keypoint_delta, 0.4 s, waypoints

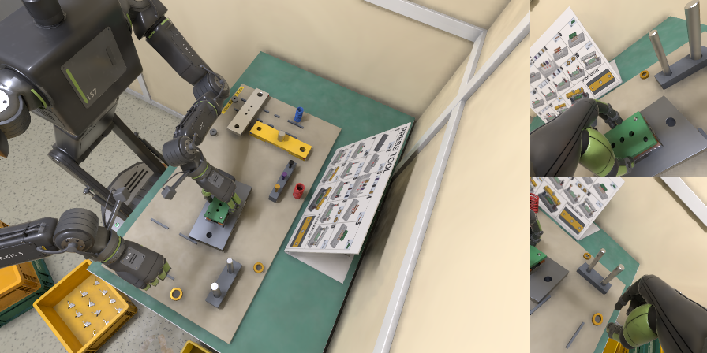R -205 796 167, 0 100 0, 93 0 -37, 11, tips 15 28 125, 15 66 125, 6 43 74, -10 40 66, -22 39 59. L -71 887 373, 0 100 -1, -93 1 36, 52, tips 14 -13 124, 23 -80 125, 6 -81 125, -10 -43 56, -22 -42 51. Base. Camera 972, 6 88 46, 100 -7 0

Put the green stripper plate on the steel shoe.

R500500500504500498496500502t500500500i500500500m500500499r500500500l500500500 L500502500514500494486500505t502470493i499520496m499510497r500500500l501500500 B500500500
